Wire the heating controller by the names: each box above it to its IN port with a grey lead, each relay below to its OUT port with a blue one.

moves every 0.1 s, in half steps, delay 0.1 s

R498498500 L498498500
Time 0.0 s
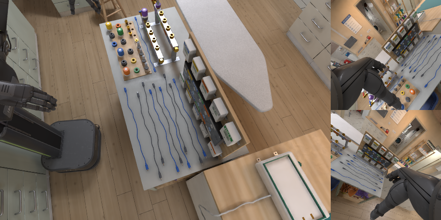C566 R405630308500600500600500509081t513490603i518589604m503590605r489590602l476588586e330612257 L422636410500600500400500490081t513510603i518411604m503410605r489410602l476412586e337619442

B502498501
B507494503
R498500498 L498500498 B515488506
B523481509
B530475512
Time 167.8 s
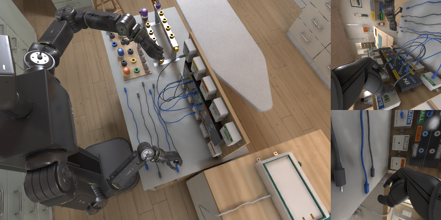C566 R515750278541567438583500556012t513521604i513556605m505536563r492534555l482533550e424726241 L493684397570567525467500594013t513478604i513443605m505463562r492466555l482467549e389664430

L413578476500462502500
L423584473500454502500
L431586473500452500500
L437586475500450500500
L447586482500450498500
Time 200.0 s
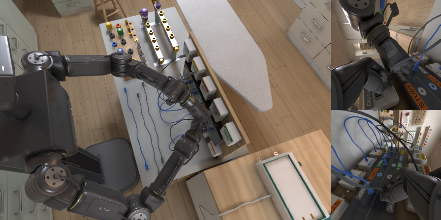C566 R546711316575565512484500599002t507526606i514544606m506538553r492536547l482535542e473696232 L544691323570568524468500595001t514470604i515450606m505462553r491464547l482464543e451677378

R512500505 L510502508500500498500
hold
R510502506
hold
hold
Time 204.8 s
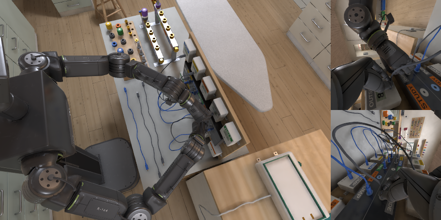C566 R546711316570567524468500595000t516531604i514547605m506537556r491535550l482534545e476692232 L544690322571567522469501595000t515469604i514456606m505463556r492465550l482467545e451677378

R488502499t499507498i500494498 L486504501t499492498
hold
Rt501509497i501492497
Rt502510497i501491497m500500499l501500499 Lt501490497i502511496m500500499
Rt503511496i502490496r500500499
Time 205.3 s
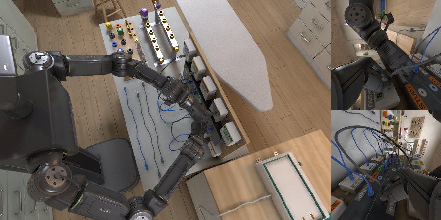C566 R546712315570567523468500595000t513531604i514547605m506537557r491535550l482534546e475693230 L543690322571567523469501595000t513468604i514454606m505463557r492465550l482466546e450678379

Rt501513496i502489496m500501498 Lt501488496i502513495m500500498r500500499l500499499
Rt501514495i502488495r500501498l500500499 L492502500t501487495i502515494m500499498r500499498l500499498
Rt501515495i502487495m500500498r500500498l500500499 Lt501486495i503516494m500500498r500500498
R492496500t502511496i502490496m499500500r500500499 Lt501490496i502512495m501500500r500500499l501500500
R492494500t501501499i500499499m500500502r500500502l501499502 L490500500t501500499i500501498m500501503r500502502l500500501
R488492499t501492500i500507500m500499506r500499506l501499505 L484494499t501510500i499491499m500500507r500501506l501502503
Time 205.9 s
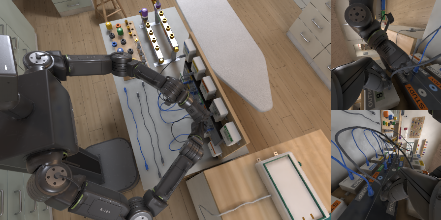C566 R545712315570567523468500595000t512533604i514547605m506537554r491535548l482534544e474693229 L543690322571567523469501595000t512466604i514455606m505463554r492465548l482465544e450678379

R484488497t501490500i499509500m500499504 L474486497t501512501i499489500m499500507l501502504
R478482493t500489500i499510500m500500502r500500503 L460474496t501512501i499489500r500500504l500501504
R471476489t500494500i499505500m500500502r500500502 L448464492t500505500i499494500m500500502l500500503
R461470482t500498500m500500503l500500501 L425460489i500498500r500500501
R451466476 L403458488r500500501
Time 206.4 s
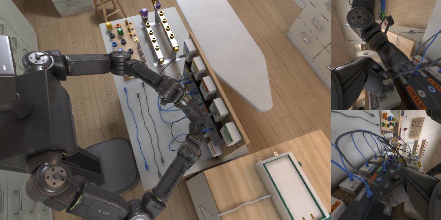C566 R543710314571567523468500595011t513522604i513556605m506537559r492534554l482533549e474692227 L538688321570567523469501595012t513478605i513444605m505463562r492466554l482467549e449678382

R441464471 L385480485
R432466467 L375510485
R428476465 L377548483
R426488463 L385576481
R426502463500506500500 L397598481500492502500
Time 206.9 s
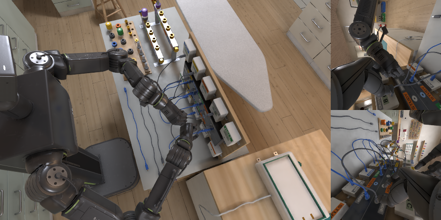C566 R531703308571567523469500595012t513522604i513557605m506536562r492534555l482533550e469690217 L516685318571567523469501595013t512478604i513443605m505463563r492466556l482467550e443683388

R424514465500516500500 L405608480500482502500
R424524467500528500500 L407612486500470500500
R427530471500536500500 L408608494500464500500
R435530477500536500500 L414594506500464500500
R443528482500534500500 L425574517500468500500e398608448
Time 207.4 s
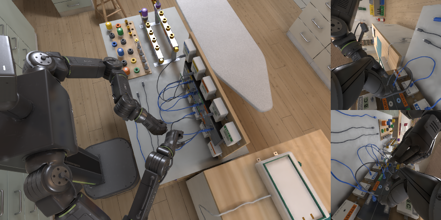C566 R517706300573567514481500598012t513522604i513557605m506536562r492534555l482533550e460691206 L497707315567567532456500590013t512478604i513443605m505463563r492466556l482467550e432700387

R453526486500530500500 L435560527500470500500e363622424
R453528486500530500500 L436556539502470502500e346614423
R447534482500532500500 L426558557502464502500e337588437
R445540480500538500500 L415558574502460500500e328564450
R453544484500542500500 L412556590502456500500e320546454
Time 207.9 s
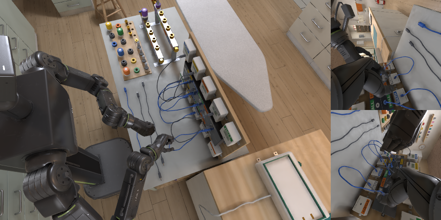C566 R506712296574567498503500600012t513522604i513557605m506536562r492534555l482533550e451699206 L482720320558568545438501578013t512478604i513443605m505463563r492466556l482467550e407721375

R461544488500544500500 L412548602502456500500e318526454
R463546488500544500500 L415540608504456500500e324508450
R461548486498544500500 L417536614504454500500e333492443
R453548482498544500500e424556543 L419532616504454500500e347480447
R445546478498544498500e400558548 L421530618504454500500e375472470
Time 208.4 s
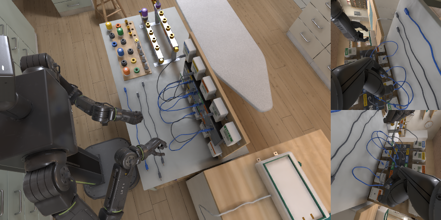C566 R498721292570567476532500595012t513522604i513557605m506536562r492534555l482533550e439711212 L465730340542568560417501556013t512478604i513443605m505463563r492466556l482467550e371726366

R435546475500544498500e370556554 L427530619504456500500e400468494
R423548471500544500500e340546559 L433528623504456500500e422468511
R408550466498544500500e311528564 L442526629502456500500e439470519
R406552464498544500500e301508571 L446524629502454500500e451472520
R425560469496544500500e331496574 L444522629502456500500
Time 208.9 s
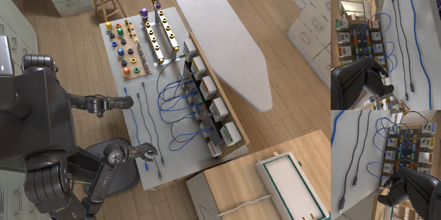C566 R485731286560568457560499580012t513522604i513557605m506536562r492534555l482533550e412721222 L450736365521567571404500528013t512478604i513443605m505463563r492466556l482467550e350720365

R451566480498542500500e385494569 L443528621502456500500
R478570491498538500500e435500565 L453542608502460500500
R492566498498532500500e468506555 L468554588500466502500
R500554500498522500500 L483560559500476502500
R500540500500514500500 L491552532500486500500
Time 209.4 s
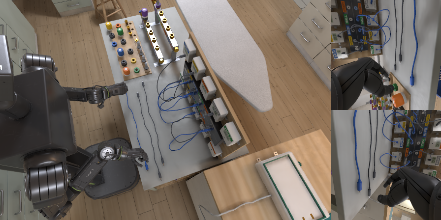C566 R474744281545567441580500560012t513522604i513557605m506536562r492534555l482533550e389721235 L438743388500567574400500500013t512478604i513443605m505463563r492466556l482467550e342715368

R500524498 L497534512
hold
hold
R500500500
hold
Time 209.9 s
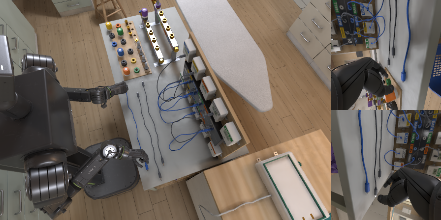C566 R474749281541567438583500555012t513522604i513557605m506536562r492534555l482533550e388721238 L437750392495567574400500494013t512478604i513443605m505463563r492466556l482467550e342716367

hold
hold
R502500498
R504500498 L504500498
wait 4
R500510500500508500500 L502508500500490500500
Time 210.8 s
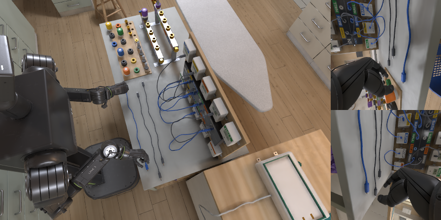C566 R475749281541567438583500555012t513522604i513557605m506536562r492534555l482533550e388722238 L438750392495567574400500494013t512478604i513443605m505463563r492466556l482467550e343716366

R502520500500518500500 L504518500500480500500
R504530500500526500500 L506528502500472500500
R506534500500530502500 L506532502500468500500
R506534500500528502500 L506530500500468500500
R504532500500526500500 L506528500500472500500
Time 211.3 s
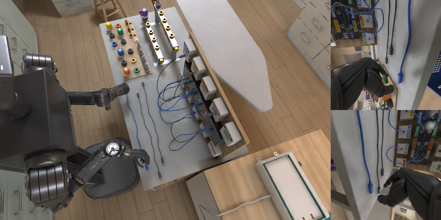C566 R475753281534567434589500545012t513522604i513557605m506536562r492534555l482533550e389723244 L438754392486567573402500481013t512478604i513443605m505463563r492466556l482467550e347719360

R502532500500520500500 L504528498502478500500
R500534500500514500500 L502532500502486500500
R500532500 L500530500500492500500
R500528500 L500526500
R500518500 L500518500
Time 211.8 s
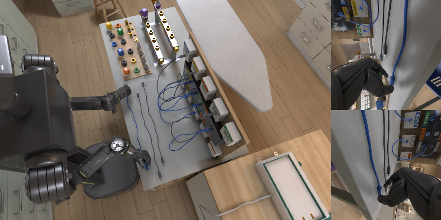C566 R475760281524567430595500532012t513522604i513557605m506536562r492534555l482533550e390724251 L439760392475567570406500466013t512478604i513443605m505463563r492466556l482467550e353722354

hold
hold
Rt500502500 Li500501500
Rt501507499i501494499m500500499l500500499 Lt501494499i501507499m500500499r500500499l500500499
Rt502513497i502489497m500500497r500500497l500500498 Lt502488498i502512497m500500497r500500497l500500498
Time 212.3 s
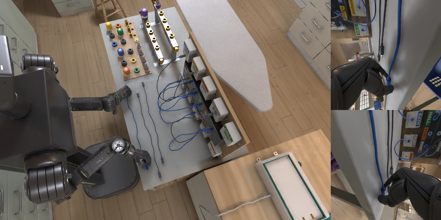C566 R475762281524567430595500532012t512522604i512557605m506536562r492534555l482533550e390724251 L439762392475567570406500466012t512478604i513443605m505463562r492466556l482467550e353723354

R500502498498500500500t503518494i503482494 L500500498502500502500t502482495i503518494l501500498
Rt502516494i503483494m500500497l501500498 Lt502483494i503517493m500500497l501500498
Rt502514495m500500497r500500498l501501498 Li503515494m500500497r500500498l501500498
Rr500500498 Lt501489496i502512496r500500498
Rt502514495i503485495m500500497r500500498l500500498 Lt501491497i501511497m500500497r500500498l500500498
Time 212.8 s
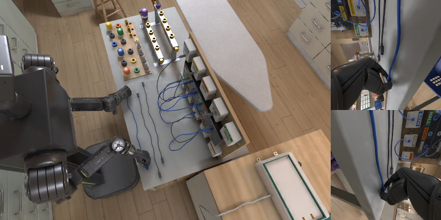C566 R475762281524566429595500532000t513531603i513551604m506536557r492534552l482534547e390724251 L439762393474566571406500466001t513470603i515450604m505463558r492466552l483467547e354723353

Rt502515495r500500498l500500498 Lt501489496i501513495r500500498l500500498
Ri502484494m500500497r500500498 L500502500t502487495i502515494m500500497r500500498
Lt502489496i502513495r500500498l500499498
R500498500t502516494i502483494m500501498r500501498l500501498 L500494500498500500500t502487495i502514494m500500498r500499498
R500488498502500500500t503514495i503485495 L500482498t502486495i502515494m500499498
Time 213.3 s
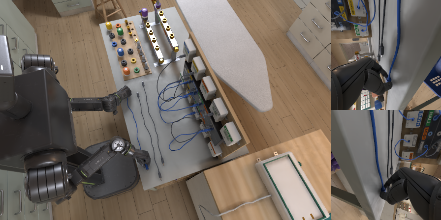C566 R475762281524566429595500532000t512531603i513551604m506536554r492534549l482534545e390724251 L439762392474566571406500466001t513470603i514450604m505463554r492466549l482467545e354723353

R500478498502496500500t503516494i503483494 L500464494498504500500t502487496i502514495l500499499
R500466498502488500500t502510496i502489496r500501499l500501499 L501448486500512500500t501493498i501508498r500499499
R500456498500478500500t501506498i501494498 L505436474500522500500t501495499i501506499
R504448498500468500500 L508428458500532500500
R508442496500462500500 L515426441500540500500t501493498i501507497r499499499
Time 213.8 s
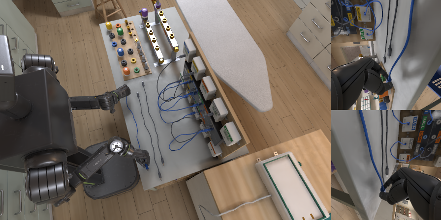C566 R476757281529567432592500539002t513530603i514551605m506537553r492536547l482535543e389723249 L439754390480567572404499473003t513471604i514450605m506462553r492465547l482465543e352722354

R512438493500456502500 L519430427500544500500t501490497i501509496e481490525
R520436493500454502500t501507498 L526438417500548500500t501488496i501511496
R526438493500452500500t501509497i501491497 L534446410500548500500t501486495i502513495
R538446494500452500500t501512496i501489496 L540452410500548500500t502485494i503515494
R548458498500452500500t502514495i502487495e572490415 L546458410498548500500t502483493i503517493
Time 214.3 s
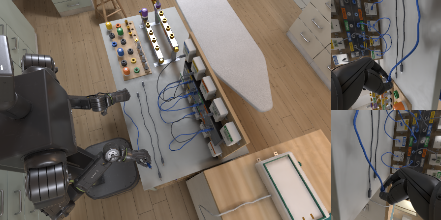C566 R480744280548567444576501565002t513530603i514551605m506537553r492536547l482535542e392722235 L445741375503567574400499504002t513471603i513450604m506462553r491464547l482465543e349720358

R556470500500452500500t502515494i502485494 L550462410498550500500
R562480501500452500500t503517493i503483493 L554464412498550500500i502518492
R564486503502452500500 L556468411498550500500
R566490503502452500500i503482493 L558470413498550500500
R566494505502452502500 L560470413498550500500
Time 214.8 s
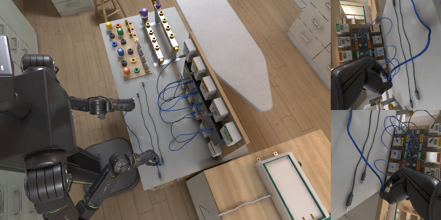C566 R490739281563567461552501585001t513531603i514550605m506537553r492536547l482535542e408719219 L455734358525567570406499535001t513470603i515450605m506462553r491464547l482465543e356723360

R568496505500452502500 L562472415500550500500
R568498505500452502500 L564472417498550500500
R568502505502450500500 L566472419498550500500
R566504505502450500500 L571470423498550500500
R566504505502452502500 L573470429498548500500
